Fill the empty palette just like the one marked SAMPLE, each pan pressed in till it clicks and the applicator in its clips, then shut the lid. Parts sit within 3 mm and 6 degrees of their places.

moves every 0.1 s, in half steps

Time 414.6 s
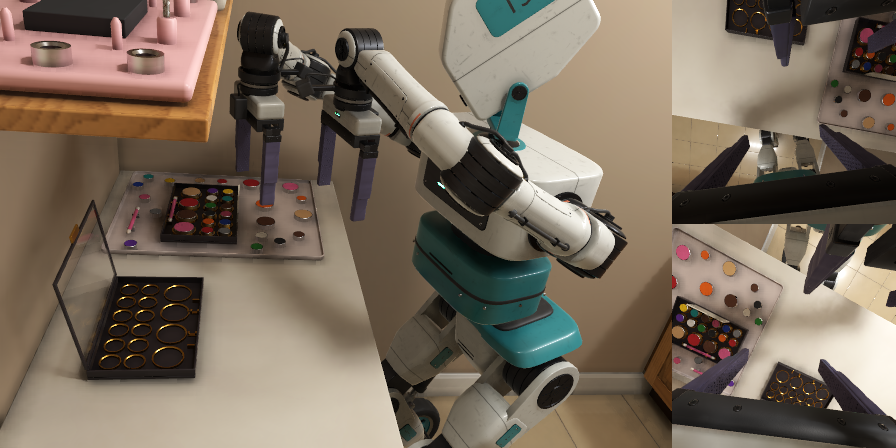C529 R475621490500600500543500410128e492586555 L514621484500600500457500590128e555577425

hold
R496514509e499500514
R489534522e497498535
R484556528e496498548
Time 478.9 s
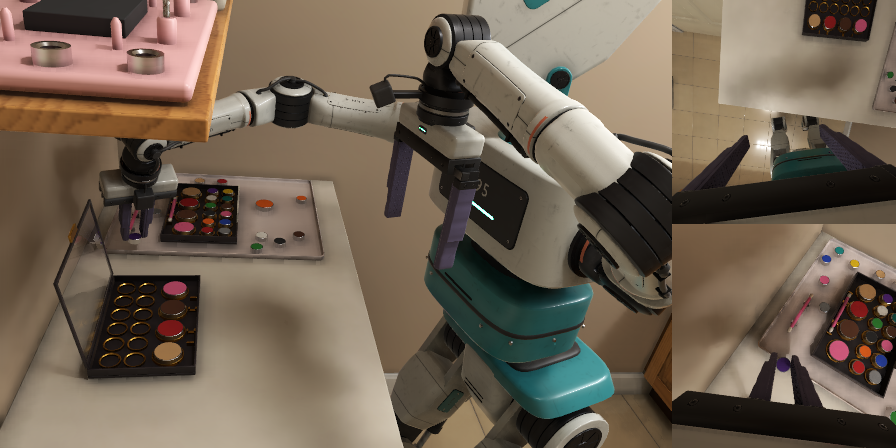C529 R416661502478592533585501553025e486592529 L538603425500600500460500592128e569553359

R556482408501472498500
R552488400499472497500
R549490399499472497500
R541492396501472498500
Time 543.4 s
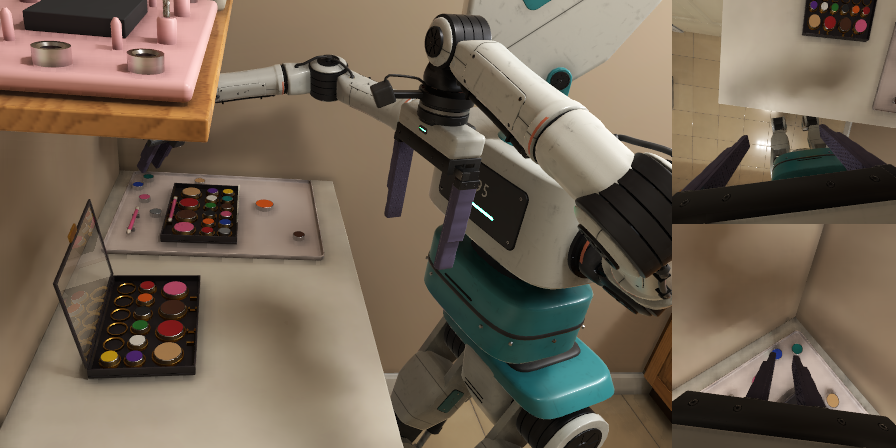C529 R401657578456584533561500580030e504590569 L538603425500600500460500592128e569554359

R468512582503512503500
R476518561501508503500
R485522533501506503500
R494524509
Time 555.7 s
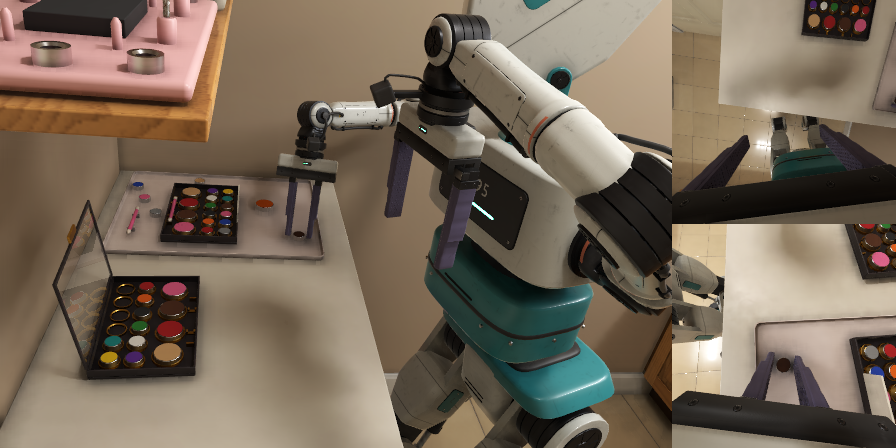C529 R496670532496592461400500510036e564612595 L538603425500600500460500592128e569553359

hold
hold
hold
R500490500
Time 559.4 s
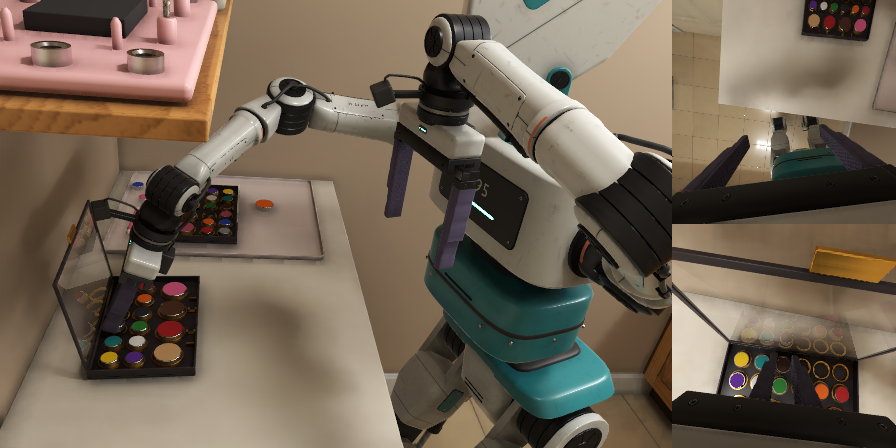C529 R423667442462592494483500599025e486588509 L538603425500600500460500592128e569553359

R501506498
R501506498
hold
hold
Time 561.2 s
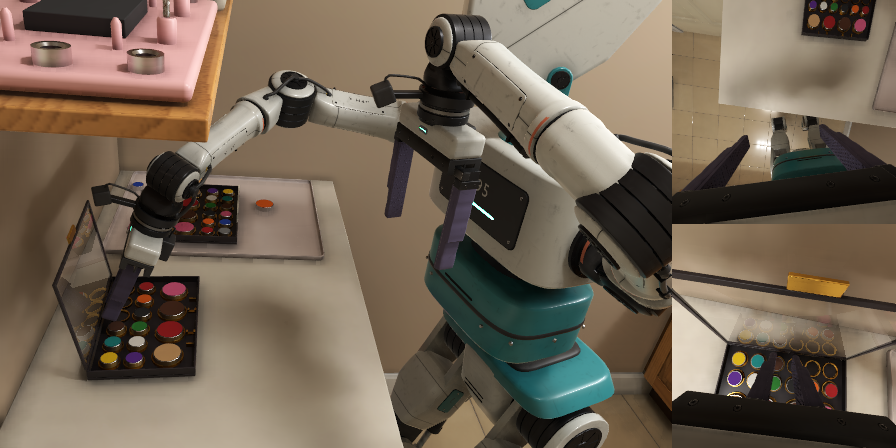C529 R422661447461592494484500599028e486586512 L538603425500600500460500592128e569553359

R482476590
R480482600500502500500
R480486604e510486584
R482490605501502498500
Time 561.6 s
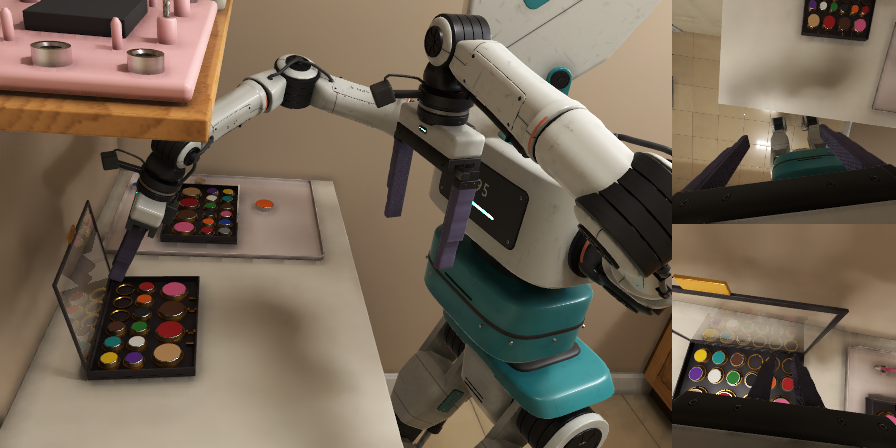C529 R418657468461592494485500599028e487583530 L538603425500600500460500592128e569553359

R480492604
R480494604501504498500
R480494604
R480494604500502500500
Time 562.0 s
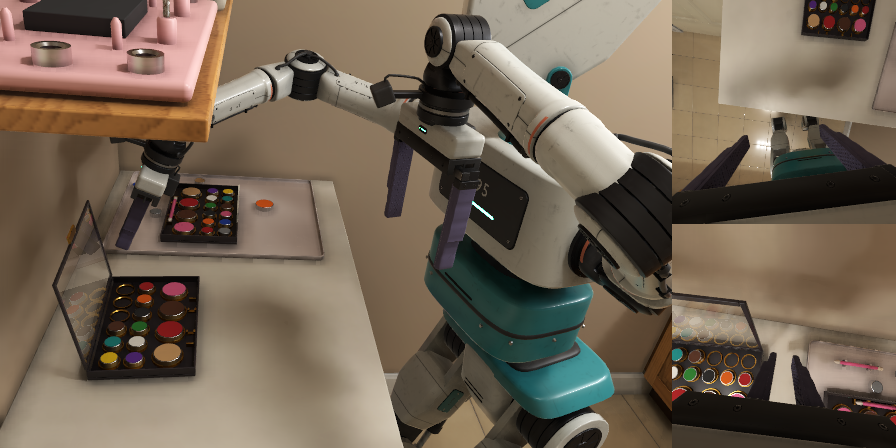C529 R414656491462592495487500599028e491583546 L538603425500600500460500592128e569553359

R480496604500502500500
R480498604e526504553
R480500604500502500500
R480500606500504500500
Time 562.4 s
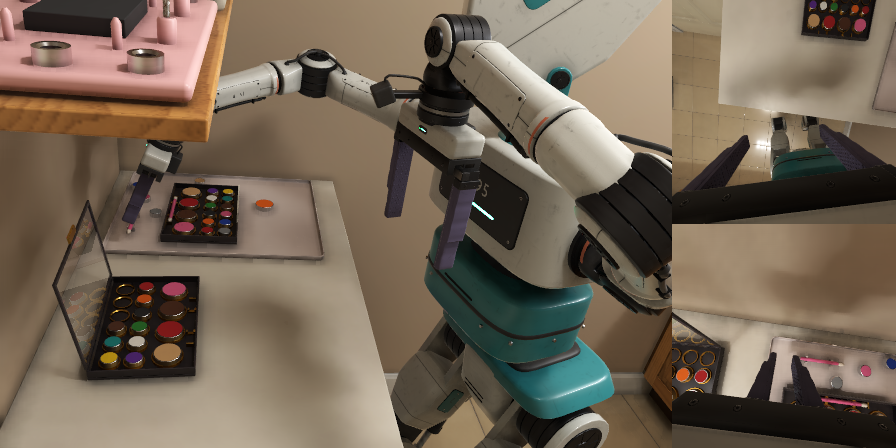C529 R410656514461592495488501599028e497585558 L538603425500600500460500592128e569553359

R480500604
R480502604502502501500
R480504604502502501500
R480506604
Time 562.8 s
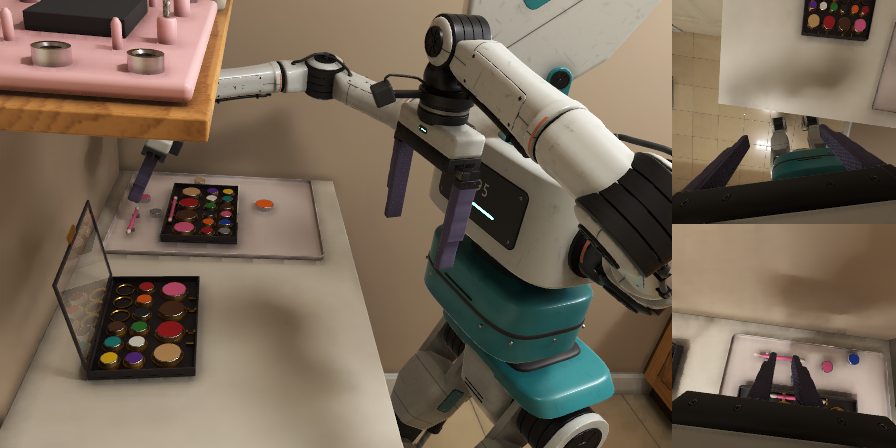C529 R406656537461592496490500599028e502588566 L538603425500600500460500592128e569553359

R480508604500502500500
R482510600500504500500
R484516584
R488520564
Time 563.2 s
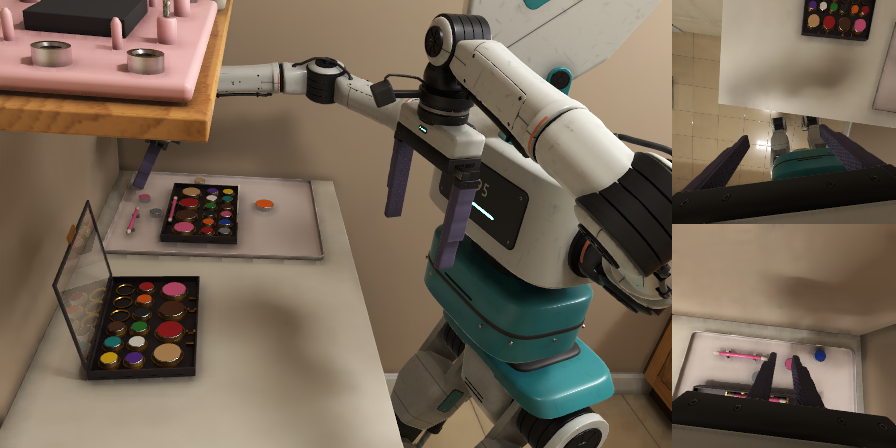C529 R402659557461592496491501600028e503591568 L538603425500600500460500592128e569553359

R492526536
R497526512e497502497
hold
R501504498
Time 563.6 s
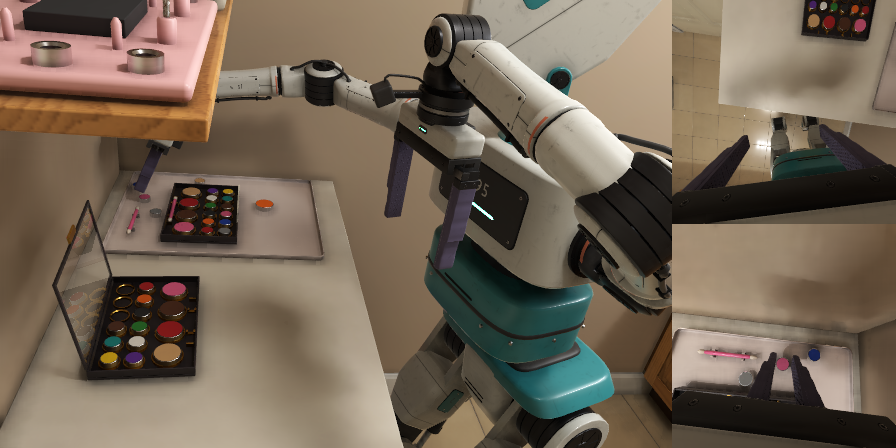C529 R402663560461592496491500600028e502592567 L538603425500600500460500592128e569553359

hold
hold
R500500500500502500508
hold
R500498500500500500500
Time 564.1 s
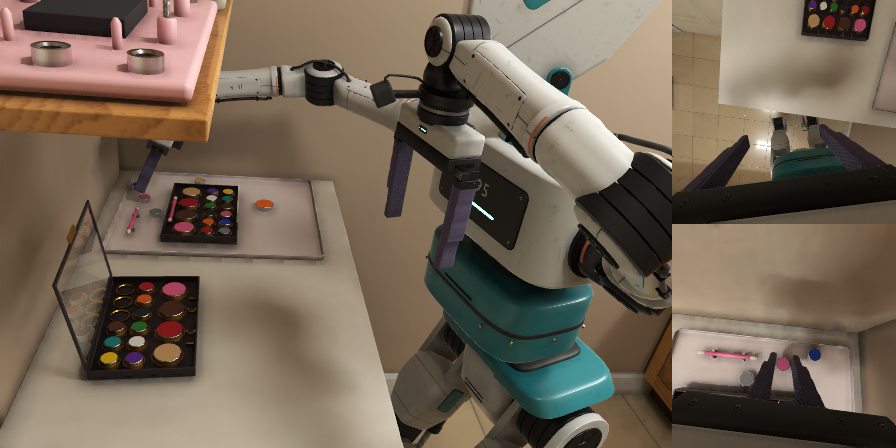C529 R402663560461592497492500600028e502592567 L538603425500600500460500592128e569553359

hold
hold
hold
R500504500
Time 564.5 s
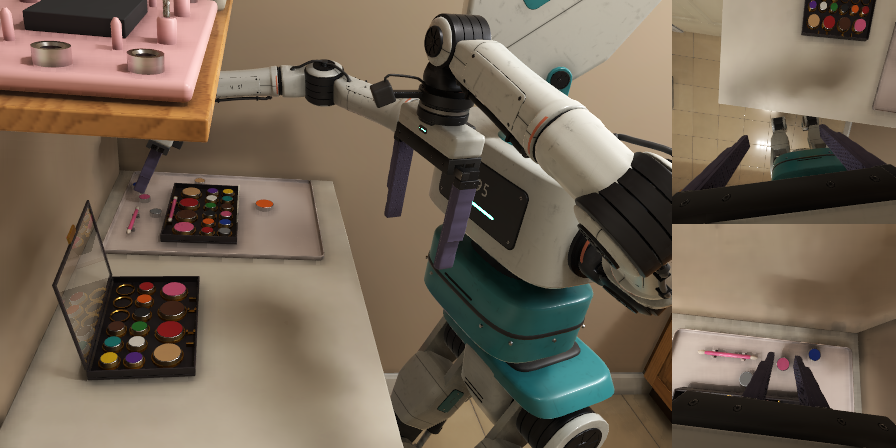C529 R402663560461592497492500600036e502592567 L538603425500600500460500592128e569553359

R500516500
R498530499
R498530499
R500524500
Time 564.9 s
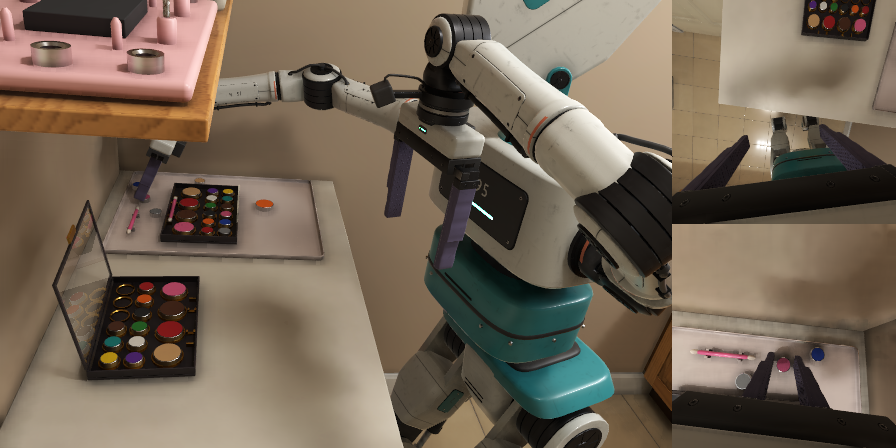C529 R402668560461592497492500600036e502594566 L538603425500600500460500592128e569553359

R500514500
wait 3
R500498500500500500464
hold
hold
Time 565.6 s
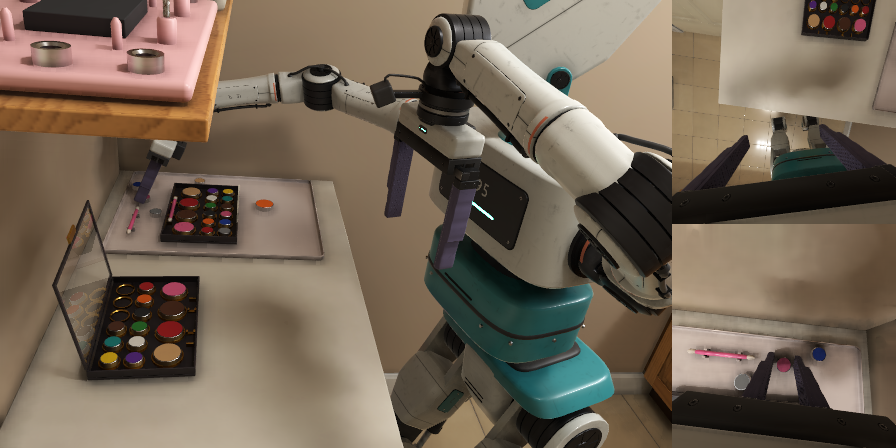C529 R402670560461592497492500600036e502594566 L538603425500600500460500592128e569553359

hold
hold
hold
R500490500
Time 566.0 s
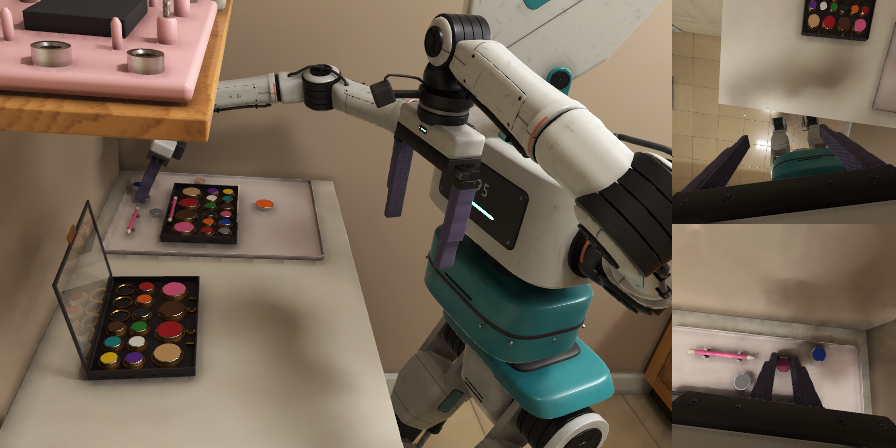C529 R402669560461592497492500600024e502594566 L538603425500600500460500592128e569553359

R500472500
R503460482
R512462449500498500500
R516470420
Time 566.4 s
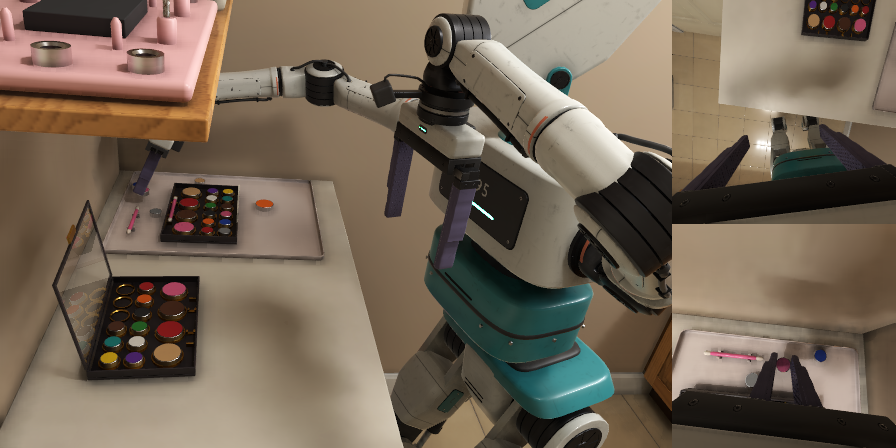C529 R402662554461592496491500600024e503591567 L538603425500600500460500592128e569553359

R519480404500498500500
R520486396
R520488394501498498500e485480477
R519490391501496498500
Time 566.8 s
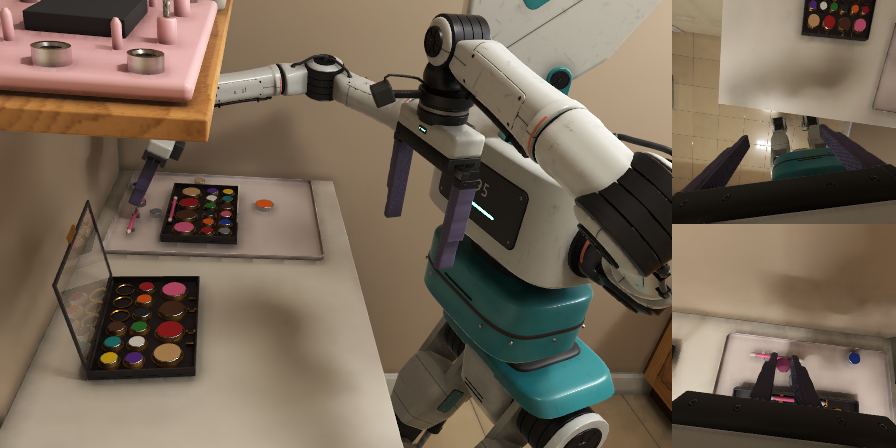C529 R406659533461592496490500600024e501588565 L538603425500600500460500592128e569553359

R520492394498496499500
R520496394
R520496394500498500500
R521496392500496500500
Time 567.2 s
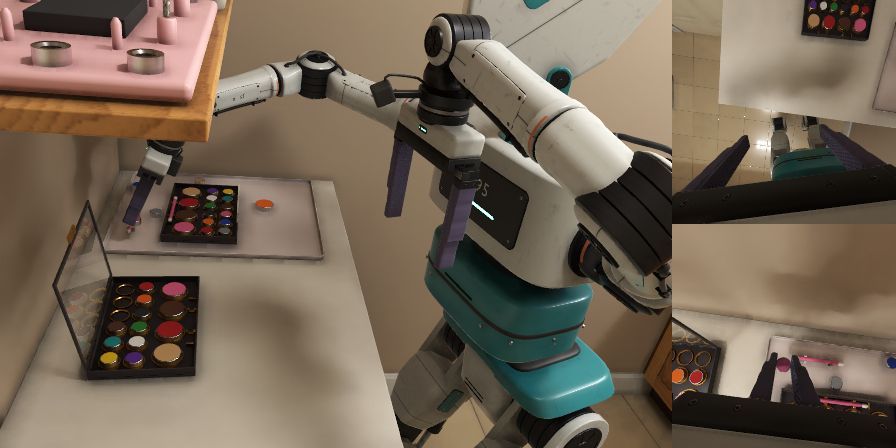C529 R411657509461592495488500599024e496585557 L538603425500600500460500592128e569553359

R521496392e476486447
R520500394498498499500e476484441
R519500393500496500500
R520502394500496500500
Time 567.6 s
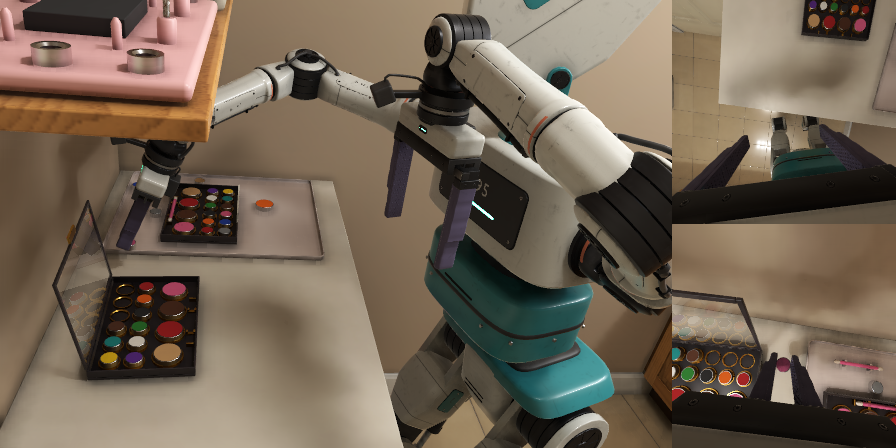C529 R415657486461592495486500599024e491583544 L538603425500600500460500592128e569553359

R520504394
R520506394498498499500
R520508394500496500500
R519514404
